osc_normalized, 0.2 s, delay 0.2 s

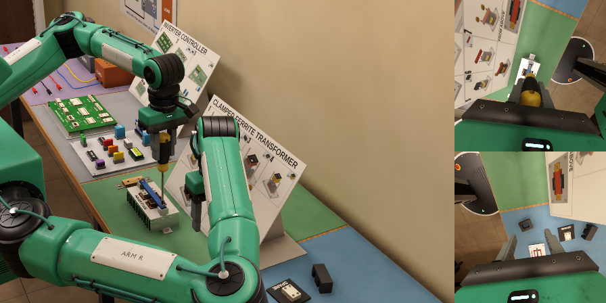R 437 -313 181, 0 1 -100, 99 -16 -1, 60. L 480 -68 218, 0 0 -100, -100 2 0, 31. Camera -213 -1099 922, 57 66 -49, 77 -63 6

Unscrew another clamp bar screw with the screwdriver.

[0.000, 0.000, 0.000, 0.000, 0.000, 0.000, -0.09, 0.001, 0.004, 0.000, -0.002, 0.009, 0.685, 1.00]
